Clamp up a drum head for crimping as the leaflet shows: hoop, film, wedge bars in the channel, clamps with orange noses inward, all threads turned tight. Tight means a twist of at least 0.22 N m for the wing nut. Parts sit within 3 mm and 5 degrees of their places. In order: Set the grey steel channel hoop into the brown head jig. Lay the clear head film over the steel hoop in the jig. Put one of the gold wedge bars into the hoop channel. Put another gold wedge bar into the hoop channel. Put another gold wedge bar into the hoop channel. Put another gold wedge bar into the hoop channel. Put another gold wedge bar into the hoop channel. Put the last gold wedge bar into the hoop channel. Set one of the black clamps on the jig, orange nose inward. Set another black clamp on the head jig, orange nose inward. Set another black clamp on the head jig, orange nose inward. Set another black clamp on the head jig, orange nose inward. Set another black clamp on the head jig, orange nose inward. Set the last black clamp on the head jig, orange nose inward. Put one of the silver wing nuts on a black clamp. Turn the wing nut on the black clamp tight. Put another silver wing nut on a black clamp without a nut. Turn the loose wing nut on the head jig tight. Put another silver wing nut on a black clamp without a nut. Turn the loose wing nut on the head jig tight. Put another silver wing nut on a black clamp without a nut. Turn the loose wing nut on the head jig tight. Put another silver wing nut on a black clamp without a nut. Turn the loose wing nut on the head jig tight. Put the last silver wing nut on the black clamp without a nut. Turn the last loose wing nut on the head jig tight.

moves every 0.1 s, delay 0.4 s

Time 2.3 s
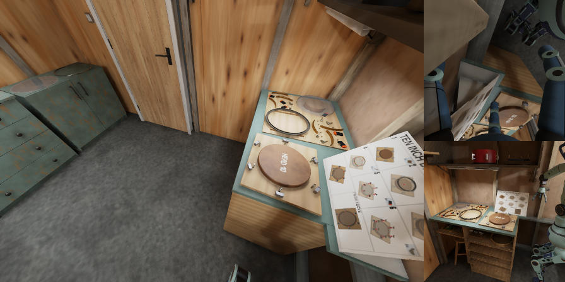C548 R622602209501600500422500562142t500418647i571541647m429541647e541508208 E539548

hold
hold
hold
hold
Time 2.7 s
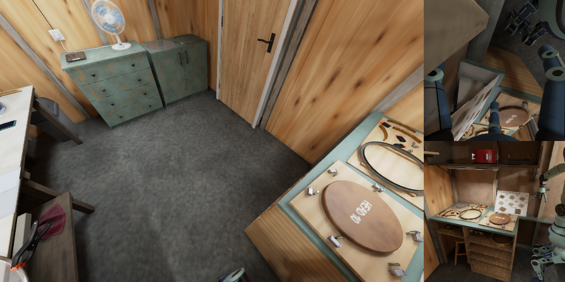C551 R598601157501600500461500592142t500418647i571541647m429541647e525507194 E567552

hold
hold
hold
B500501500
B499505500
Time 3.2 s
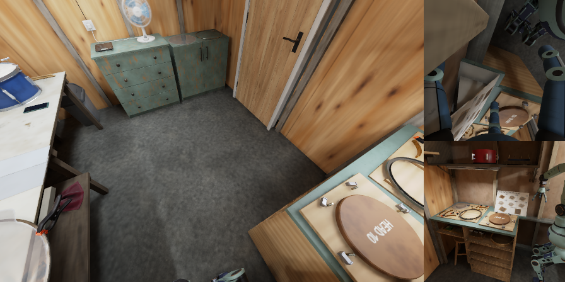C552 R593601152500600500466500594142t500418647i571541647m429541647e523507193 E570552

B499511500
B498517500
B497522500
B497526500
B497530500
B496533500
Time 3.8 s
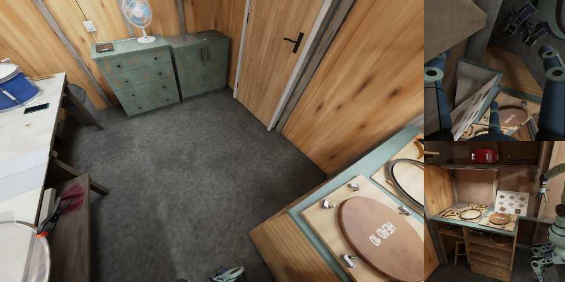C552 R593601152500600500466500594142t500418647i571541647m429541647e523507194 E570552

B496534500
B496535500
B496535500
B495535500
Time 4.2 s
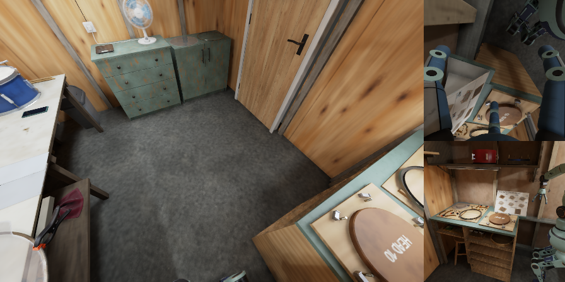C552 R593601152500600500466500594142t500418647i571541647m429541647e524507192 E570552

B496532500
B497529500
B497525500
B497520500
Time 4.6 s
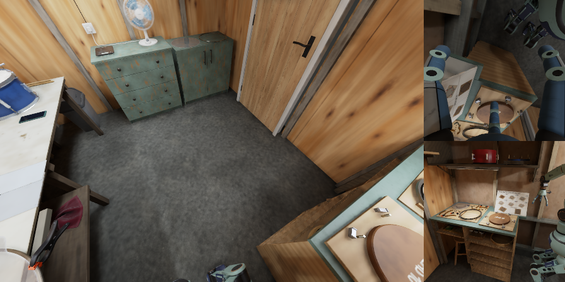C552 R593601152500600500466500594142t500418647i571541647m429541647e524507192 E570552

B498516500
B499510500
B500505500
B500502499
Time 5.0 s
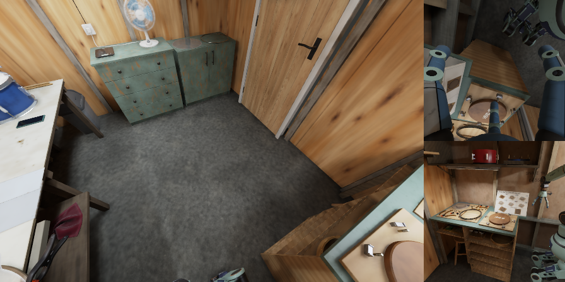C552 R593601152501600500466501594142t500418647i571541647m429541647e523507193 E570552

B499503496
B497506493
B496509491
B496513489
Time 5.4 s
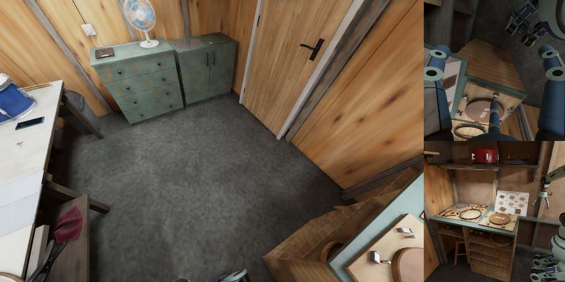C552 R593601152500600500466501594142t500418647i571541647m429541647e523507193 E570552

B495516486
B494518483
B494520480
B493523478
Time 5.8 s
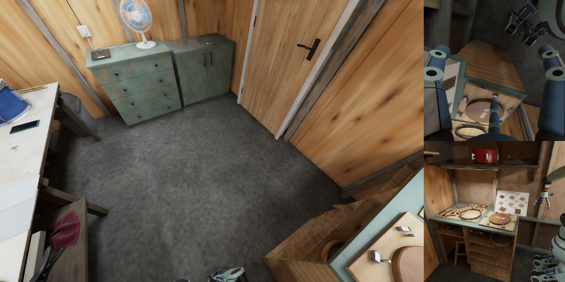C552 R593601152500600500466500594142t500418647i571541647m429541647e523507194 E570552

B492526475
B491527474
B491529472
B490531470
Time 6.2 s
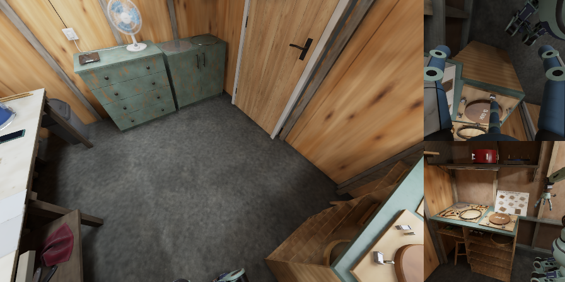C552 R593601152500600500466500594142t500418647i571541647m429541647e524507193 E570552

B490533468
B490535467
B489536466
B488537464
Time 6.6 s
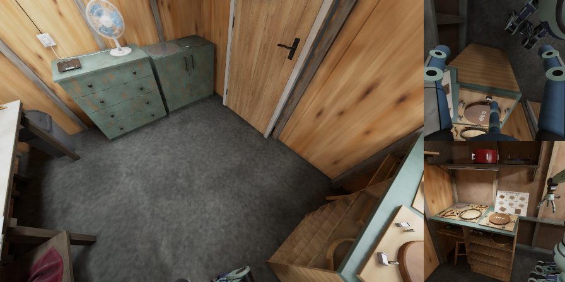C552 R593601152500600500466500594142t500418647i571541647m429541647e524507192 E570552

B488538463
B489539463
B489540463
B488539463
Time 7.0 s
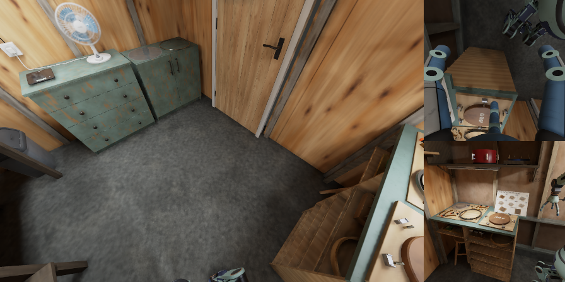C552 R593601152500600500466500594142t500418647i571541647m429541647e525507192 E570552

B488539462
B488539462
B488539463
B488539463
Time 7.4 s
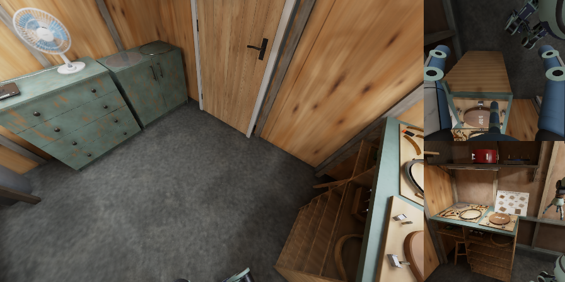C552 R593601152500600500466500594142t500418647i571541647m429541647e525507191 E570552

B489538464
B489536465
B489535467
B490533468
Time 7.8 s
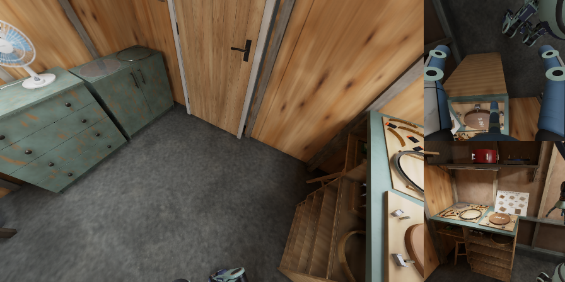C552 R593601152501600500466500594142t500418647i571541647m429541647e525507192 E570552

B490531470
B491530471
B491528473
B492526475
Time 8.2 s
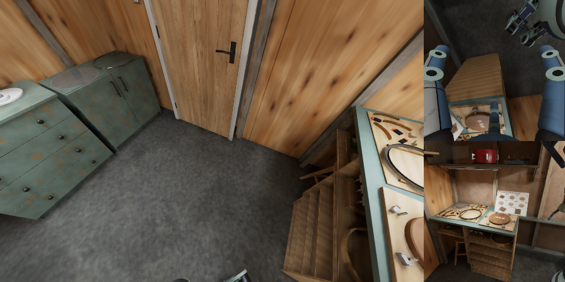C552 R593601152501600500466500594142t500418647i571541647m429541647e525507192 E570552

B493524477
B493521480
B494518482
B495516485
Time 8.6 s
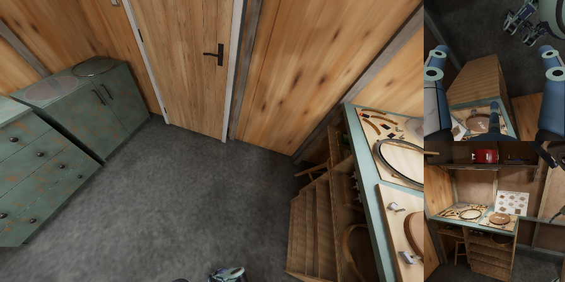C552 R593601152501600500466500594142t500418647i571541647m429541647e524507192 E570552

B496513487
B496510490
B497507493
B498504496
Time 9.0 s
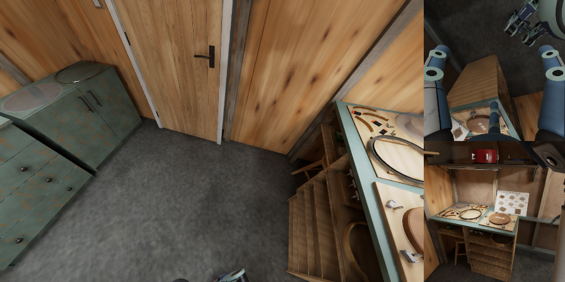C552 R593601152501600500466500594142t500418647i571541647m429541647e524507193 E570552

B500502498
B501502499
B502504498
B502506496
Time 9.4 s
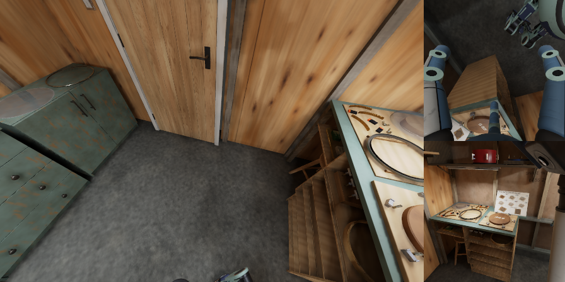C552 R593601152501600500466501594142t500418647i571541647m429541647e524507193 E570552

B503509494
B504511493
B506514491
B507516489
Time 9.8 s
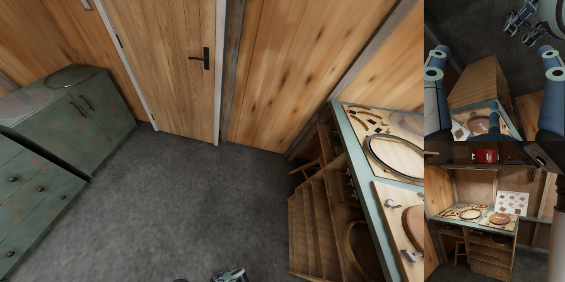C552 R593601152500600500466500594142t500418647i571541647m429541647e523507194 E570552

B507518488
B508520487
B509522486
B510524484
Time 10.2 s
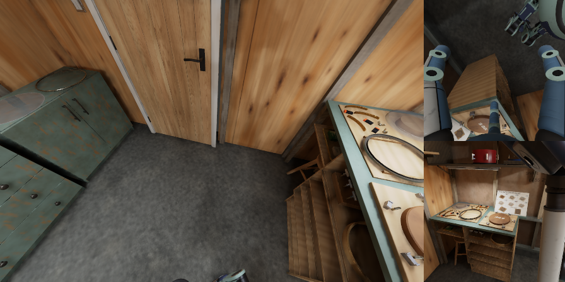C552 R593601152501600500466500594142t500418647i571541647m429541647e523507193 E570552

B510526483
B511528481
B512530480
B513532479
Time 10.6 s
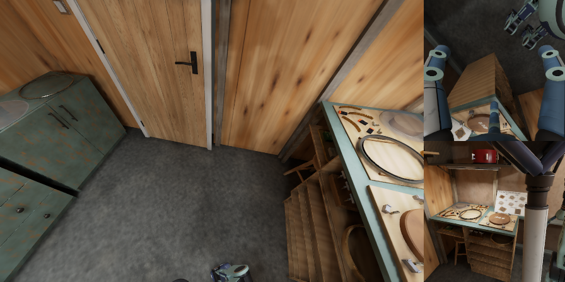C552 R593601152501600500466500594142t500418647i571541647m429541647e523507193 E570552

B514533478
B514534478
B515535477
B515536476
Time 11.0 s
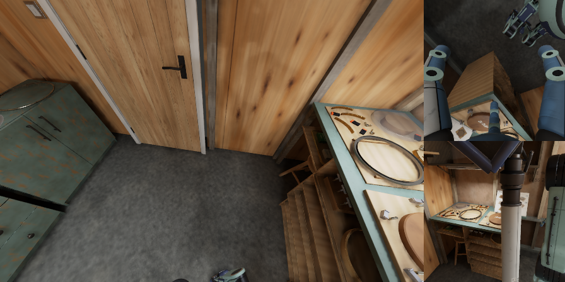C552 R593601152501600500466500594142t500418647i571541647m429541647e523507192 E570552

B515537475
B516538475
B516538475
B516538474
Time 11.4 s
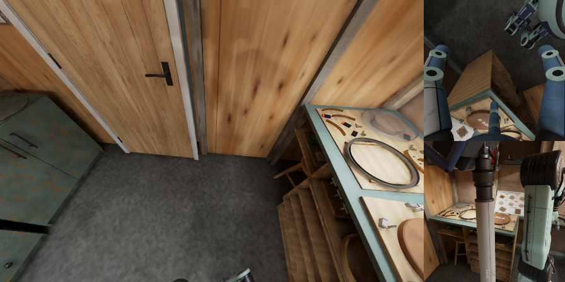C552 R593601152501600500466500594142t500418647i571541647m429541647e523507191 E570552

B516539473
B516539474
B517540474
B517539474
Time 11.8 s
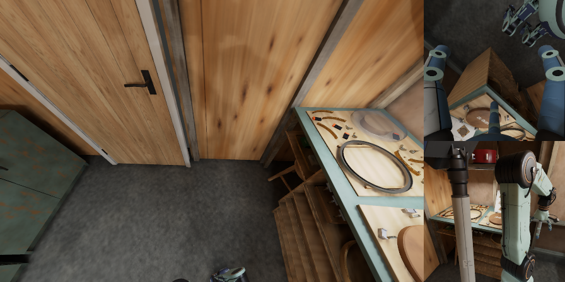C552 R593601152501600500466500594142t500418647i571541647m429541647e523507191 E570552

B516539475
B515538475
B515537475
B515536475
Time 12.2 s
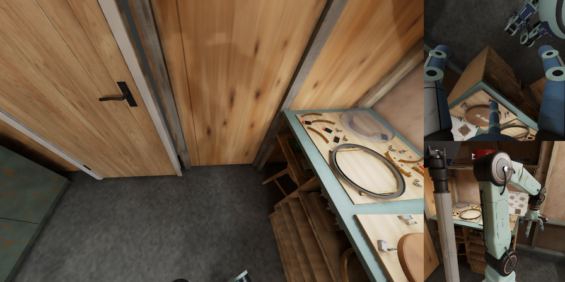C552 R593601152501600500466500594142t500418647i571541647m429541647e523507193 E570552

B515536476
B515536477
B515535478
B514533478
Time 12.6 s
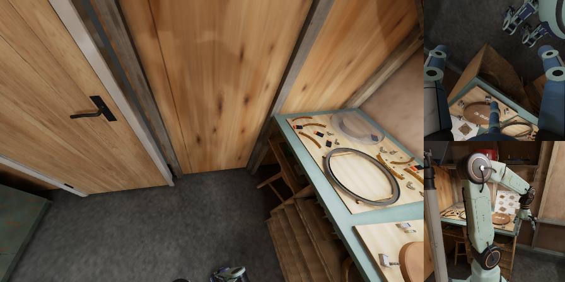C552 R593601152501600500466500594142t500418647i571541647m429541647e523507191 E570552

B512530479
B512529480
B511528482
B511526483
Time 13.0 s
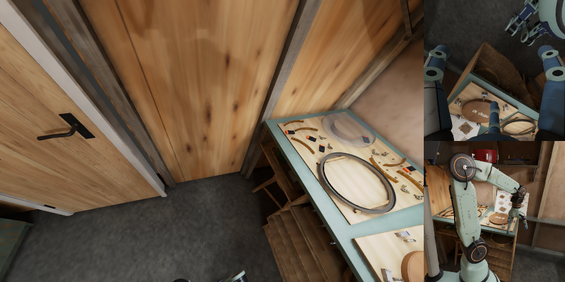C552 R593601152501600500466501594142t500418647i571541647m429541647e523507193 E570552

B510524484
B509522485
B508520487
B507518488
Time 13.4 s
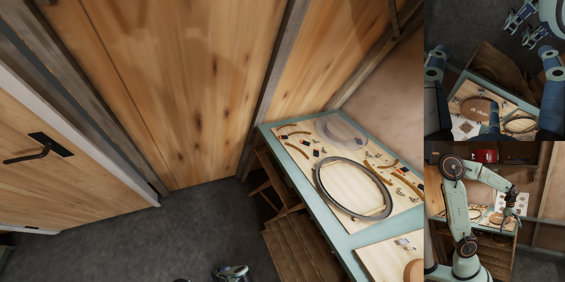C552 R593601152501600500466501594142t500418647i571541647m429541647e523507192 E570552

B506516490
B505514491
B504511493
B504508494
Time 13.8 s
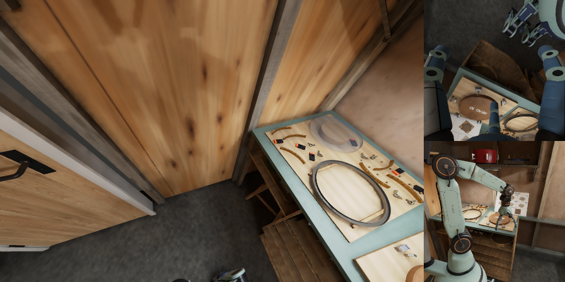C552 R593601152501600500466501594142t500418647i571541647m429541647e523507192 E570552

B503506496
B501504498
hold
hold
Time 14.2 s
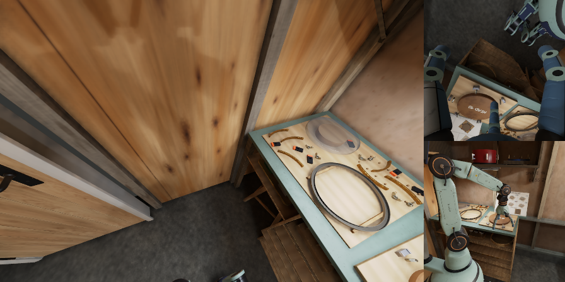C552 R593601152501600500466501594142t500418647i571541647m429541647e523507193 E570552

hold
hold
hold
hold
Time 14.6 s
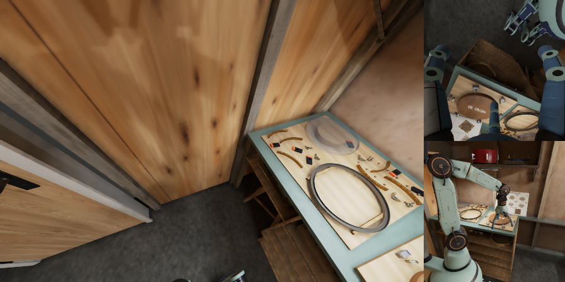C552 R593601152501600500466501594142t500418647i571541647m429541647e524507193 E570552

hold
R500497500
R500491500e500491500
R500483500e500482499
R501477500e499478499
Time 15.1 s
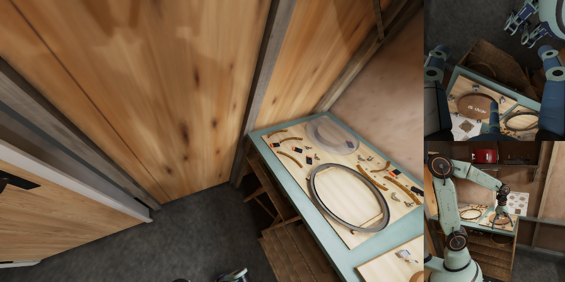C552 R593601152500600500466500594142t500418647i571541647m429541647e523507193 E570552

R501474501500500500500e498479500
R500475501e498479500
R500478500e500479499
R501482500e501479498
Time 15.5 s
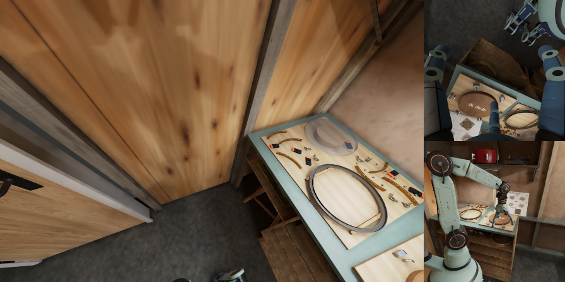C552 R594600152501600500466501594142t500418647i571541647m429541647e523506193 E570552

R500484500e502478498
R499489500e503479497
R499496500
hold
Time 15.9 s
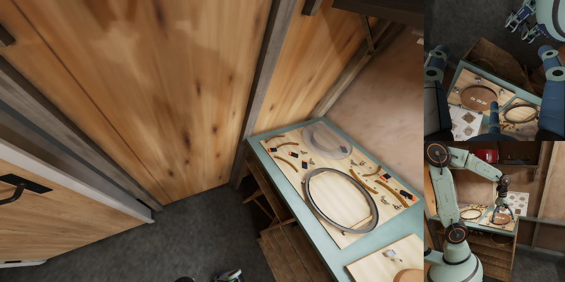C552 R594599153501600500466501594142t500418647i571541647m429541647e523506193 E570552

hold
hold
hold
R501500500 E497500
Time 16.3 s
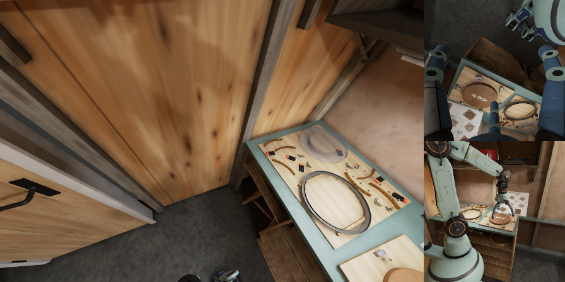C552 R594602153501600500466501594142t500418647i571541647m429541647e524507193 E570552

E481499
E453498
E421498
E390497
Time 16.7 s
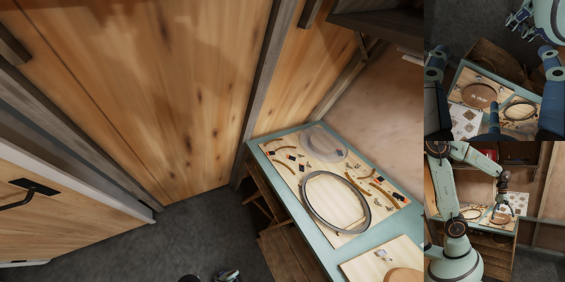C552 R594602153501600500466501594142t500418647i571541647m429541647e524507193 E570552

E367497
E352496
E348496
E356496
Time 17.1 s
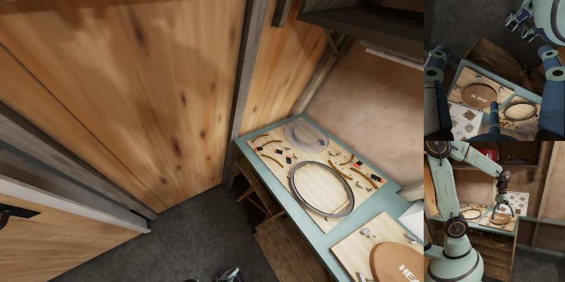C551 R610602174501600500446501584142t500418647i571541647m429541647e532507198 E557552

E373496
E400497
E433498
hold
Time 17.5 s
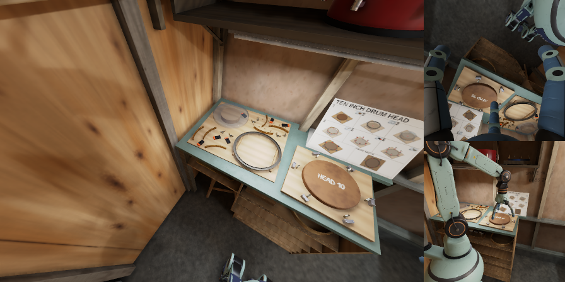C551 R624602238501600500410501543142t500418647i571541647m429541647e546507217 E526551

hold
hold
hold
hold
